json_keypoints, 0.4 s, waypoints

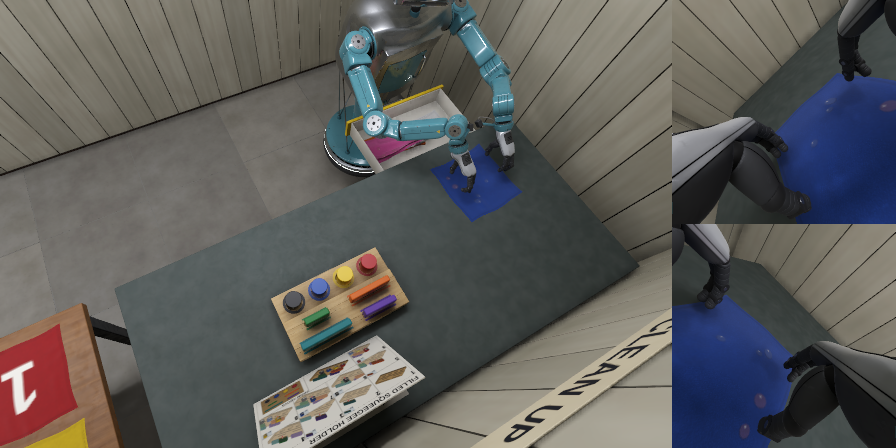R 710 -125 854, 0 1 -100, 100 -2 0, 73, tips 15 8 124, 21 104 125, 4 88 125. L 714 51 853, 1 0 -100, -100 2 -1, 66, tips 15 -6 125, 21 -87 126, 5 -87 125. Base. Camera 1063 -952 2016, -33 26 -91, 52 85 6
{"right": {"points": [709.8, -126.0, 974.5, 663.8, -124.0, 854.3, 757.0, -125.5, 854.7], "thumb": [14.9, 7.7, 124.4], "index": [20.9, 104.1, 124.7], "middle": [4.1, 87.7, 125.2]}, "left": {"points": [713.2, 51.7, 973.3, 671.1, 52.0, 853.0, 756.9, 50.5, 853.6], "thumb": [15.2, -6.3, 124.6], "index": [21.0, -86.9, 125.5], "middle": [4.5, -87.5, 125.1]}, "base": [0.0, 0.0, 0.000]}

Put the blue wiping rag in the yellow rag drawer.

{"right": {"points": [731.8, -126.6, 963.0, 689.7, -124.9, 842.7, 775.5, -125.9, 843.3], "thumb": [15.1, 9.9, 124.4], "index": [20.9, 98.1, 126.2], "middle": [4.1, 84.2, 125.2]}, "left": {"points": [733.7, 51.0, 961.5, 700.4, 50.7, 841.2, 768.8, 50.1, 841.7], "thumb": [15.2, -14.9, 124.6], "index": [21.0, -81.1, 125.5], "middle": [4.5, -82.3, 125.2]}, "base": [0.1, 0.0, 0.000]}
